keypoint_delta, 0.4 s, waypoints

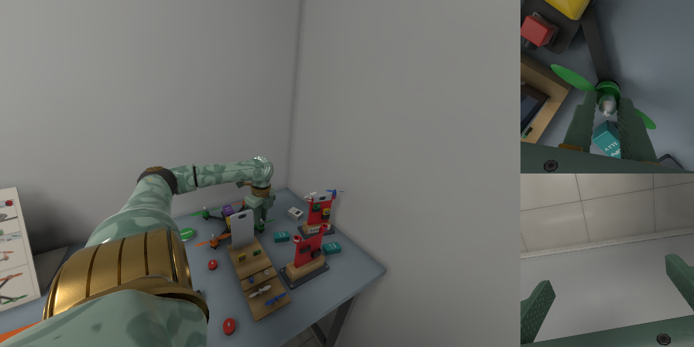R 440 366 -275, 0 100 0, -50 0 86, 110. L 1 440 503, 0 100 0, 68 0 73, 22. Base. Head 60 26. Camera 502, 0 44 90, 100 0 0

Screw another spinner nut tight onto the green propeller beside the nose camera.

R500500500 L501500500471500511529500488 B500500500 E500500
